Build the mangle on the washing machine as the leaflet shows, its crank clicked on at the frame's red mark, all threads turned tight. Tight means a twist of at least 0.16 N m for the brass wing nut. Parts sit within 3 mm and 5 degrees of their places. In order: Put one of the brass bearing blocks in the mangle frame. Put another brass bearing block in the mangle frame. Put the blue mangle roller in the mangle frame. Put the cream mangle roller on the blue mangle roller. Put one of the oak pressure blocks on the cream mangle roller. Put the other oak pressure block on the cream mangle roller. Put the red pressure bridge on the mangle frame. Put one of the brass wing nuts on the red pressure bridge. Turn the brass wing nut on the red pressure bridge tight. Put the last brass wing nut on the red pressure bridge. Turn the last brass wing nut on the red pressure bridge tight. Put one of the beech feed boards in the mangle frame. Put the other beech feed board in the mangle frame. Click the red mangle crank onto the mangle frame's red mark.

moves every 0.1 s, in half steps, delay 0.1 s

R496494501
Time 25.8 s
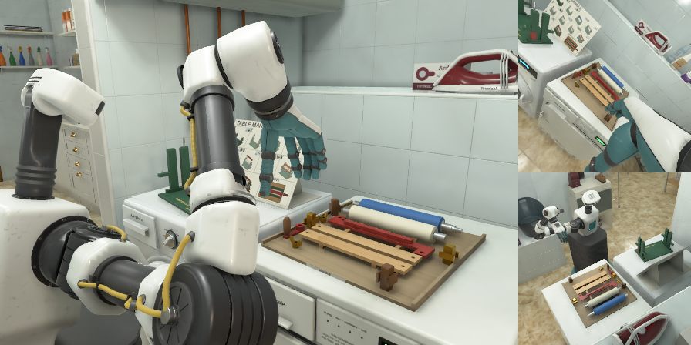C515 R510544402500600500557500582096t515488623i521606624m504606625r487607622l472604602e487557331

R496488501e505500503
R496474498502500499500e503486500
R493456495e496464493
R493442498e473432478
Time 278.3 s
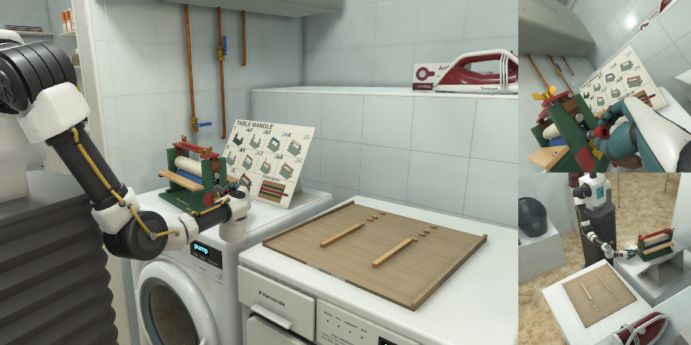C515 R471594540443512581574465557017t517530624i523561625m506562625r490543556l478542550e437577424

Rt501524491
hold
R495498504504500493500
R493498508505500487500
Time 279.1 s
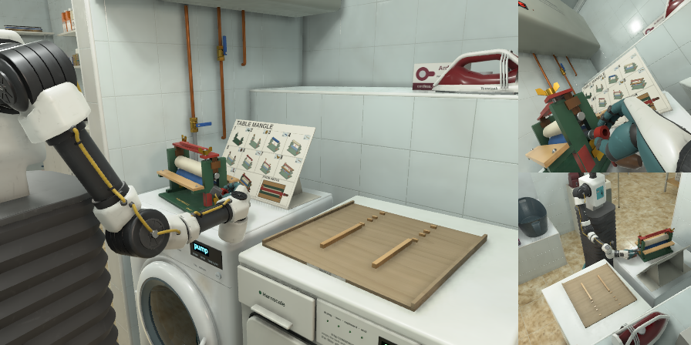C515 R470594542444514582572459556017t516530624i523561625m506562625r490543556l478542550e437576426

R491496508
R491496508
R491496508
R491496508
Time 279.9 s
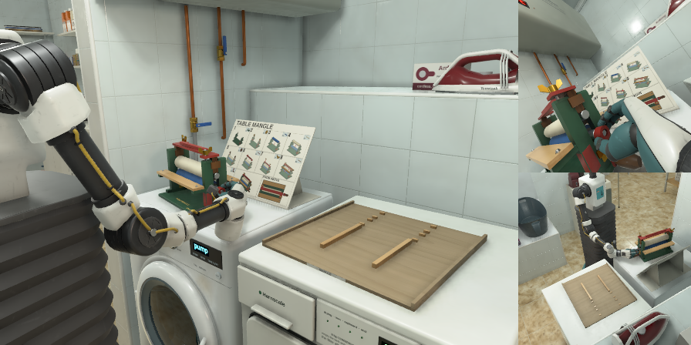C515 R468594545444513582572459556016t516530624i523561625m506562625r490543556l478542550e436576429

R487496511
R496498502
hold
Rt501524492i498490497m499487494
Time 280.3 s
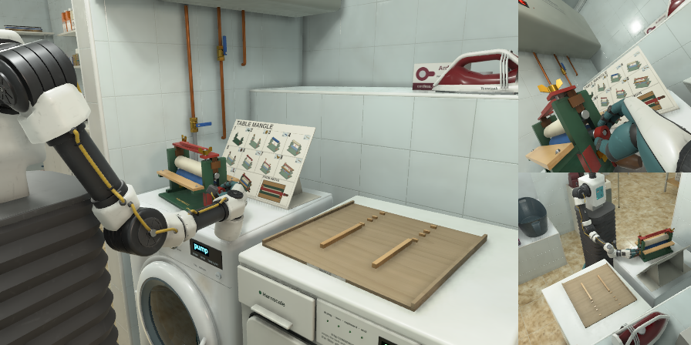C515 R468594545444513582572459556016t516530624i523561625m506562625r490543556l478542550e435576429

hold
R494496503
hold
hold
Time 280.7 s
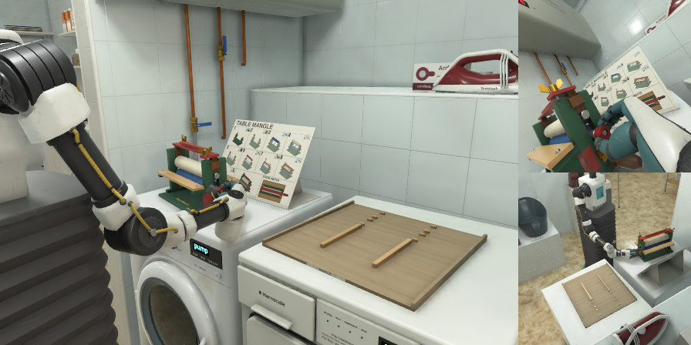C515 R468594545444513582572459556016t515530624i523561625m505562625r490543556l478542550e436576429

hold
R495496501
R496496500
R498496499
hold
Rt500523491
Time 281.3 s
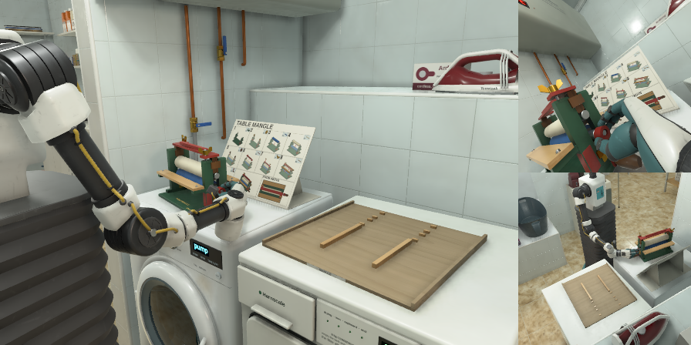C515 R468594545444513582572459556016t515530624i523561625m505562625r490543556l478542550e436576428

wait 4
R498498499
R499498497
hold
hold
Rt500517495i499492498m500491496
Rt500505499i500498499m500497499
Rt500499500i500501500m500501500
Rt500497500i500504500m500503500
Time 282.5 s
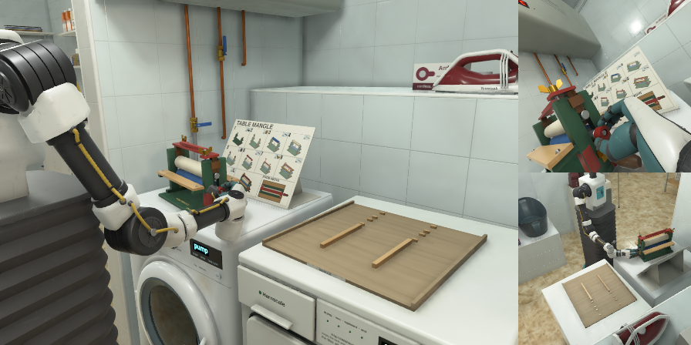C515 R468594545444513582572459556017t515529624i524561625m505562625r490543556l478542550e436576428

Rt500495500i499506500m500505500
Rt500489500i500512500m500512500r500499502l500499501
Rt500492500m501509500r500498506l501498505
Rt500496500i500506500r500499504l501497505
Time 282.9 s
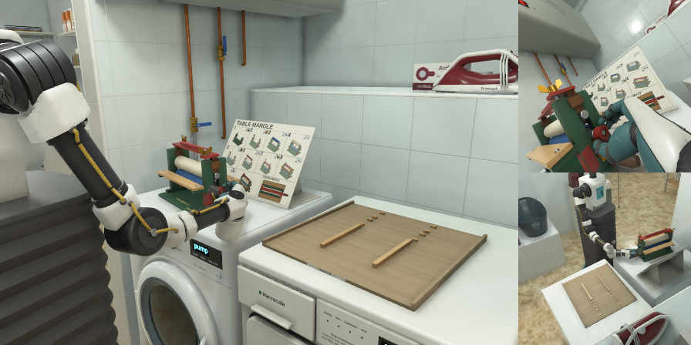C515 R468594545444513582572459556031t515523624i523569625m505569625r490543556l478542551e436576428

Ri500501500r500497504l501499505
Rr500498504l500499504
R500496496l500500504
R511494481l500500502
